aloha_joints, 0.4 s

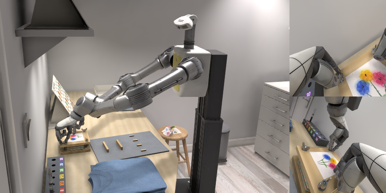R joints 58 12 -66 67 45 -26 21, 734 168 70, 16 33 -93, 60 72 36, 0, tips 23 48 87, 18 55 135, 7 47 80, -11 43 71. L joints 63 52 -84 85 37 -52 82, 774 288 75, 4 1 -100, -98 -20 -4, 1, tips 17 -41 133, 16 -68 136, 7 -49 68, -12 -46 60. Torso joints 761. Base. Camera 496 1715 772, -10 -95 -30, -99 10 2
[1.097, 0.904, -1.466, 1.479, 0.647, -0.902, 1.437, 0.01, 0.017, -0.041, 0.133, 0.016, -0.068, 0.136, 0.007, -0.049, 0.068, -0.012, -0.046, 0.060, 1.014, 0.211, -1.156, 1.162, 0.783, -0.453, 0.375, 0.00, 0.023, 0.048, 0.087, 0.018, 0.055, 0.135, 0.007, 0.047, 0.080, -0.011, 0.043, 0.071, 0.761, 0.000, 0.000, 0.000]

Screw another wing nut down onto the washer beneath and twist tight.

[1.097, 0.880, -1.444, 1.464, 0.649, -0.991, 1.510, 0.00, 0.017, -0.038, 0.133, 0.017, -0.063, 0.134, 0.006, -0.047, 0.075, -0.010, -0.045, 0.068, 1.019, 0.192, -1.177, 1.110, 0.814, -0.441, 0.353, 0.00, 0.023, 0.048, 0.087, 0.016, 0.066, 0.137, 0.007, 0.047, 0.081, -0.010, 0.043, 0.071, 0.760, 0.000, 0.000, 0.000]
